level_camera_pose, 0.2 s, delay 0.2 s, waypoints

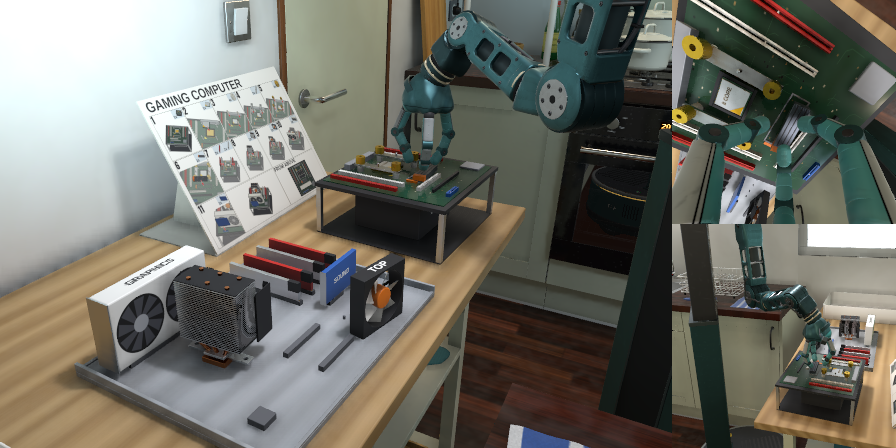R 165 345 1078, -2 100 -1, 84 2 -54, 36, tips 0 -28 152, 23 13 153, -21 12 152. Base. Camera 488, 0 41 91, 100 0 0
R541586520498600499584502446036t500500500i500500500m500500500 B500500500

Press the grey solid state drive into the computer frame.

R541586520498600501584502446038t500501500i501501500m498501500 B501500500
